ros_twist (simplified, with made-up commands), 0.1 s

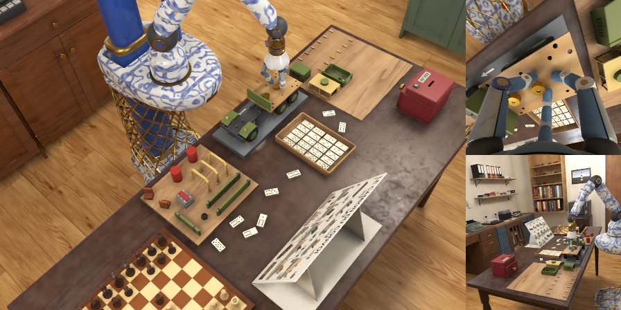R 382 237 110, 1 0 -100, 88 47 1, 28, tips 0 -19 146, 20 11 147, -15 18 147. Base. Camera 1155 -805 1398, -42 42 -80, 76 65 -6

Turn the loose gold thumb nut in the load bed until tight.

twist: {linear: {x: 0.043, y: -0.059, z: -0.001}, angular: {x: 0.00, y: 0.00, z: 0.00}}
gripper: {position: 0.029}
thumb: {thumb_x: 0.000, thumb_y: 0.000, thumb_z: 0.000}
index: {index_x: 0.000, index_y: 0.000, index_z: 0.000}
middle: {middle_x: 0.000, middle_y: 0.000, middle_z: 0.000}
cmd_vel: {linear: {x: 0.000, y: 0.000}, angular: {z: 0.00}}
